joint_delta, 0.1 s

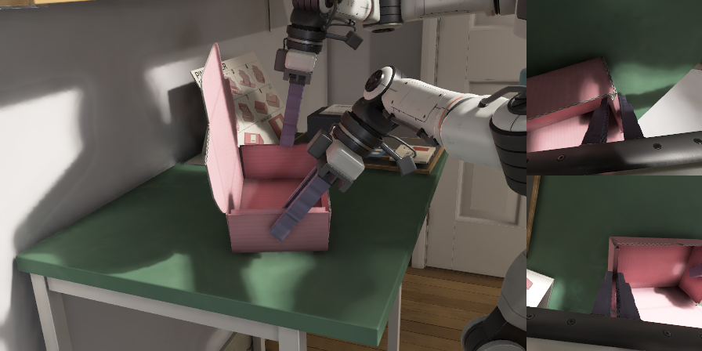R joints 83 20 -78 86 -108 95 -115, 539 -76 925, 20 -1 -98, 4 100 -1, 8. L joints 63 38 -83 113 -151 81 -102, 543 138 846, 64 2 -77, -3 100 1, 20. Torso joints 343. Camera 481 904 1200, 10 -94 -33, -99 -9 -5

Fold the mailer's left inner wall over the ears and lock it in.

R505448502431526478483492 L498490493490501493500490 T498
